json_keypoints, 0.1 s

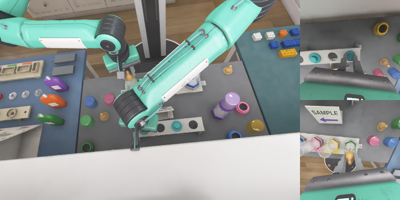R 448 -125 144, -1 1 -100, 26 -97 -1, 28. L 655 -87 106, 0 0 -100, -26 -97 0, 19. Base. Camera 792 -22 672, -39 -5 -92, 9 99 -9
{"right": {"points": [448.7, -125.4, 263.5, 441.8, -101.7, 143.7, 454.2, -147.7, 143.4]}, "left": {"points": [655.3, -86.3, 225.7, 650.4, -105.7, 105.8, 660.5, -67.8, 105.6]}, "base": [0.0, 0.0, 0.000]}

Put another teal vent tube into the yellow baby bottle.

{"right": {"points": [448.9, -124.8, 263.7, 442.1, -101.9, 143.8, 454.3, -147.2, 143.6]}, "left": {"points": [655.1, -86.2, 229.6, 651.0, -103.8, 109.7, 660.0, -69.8, 109.6]}, "base": [-0.2, 0.0, 0.000]}
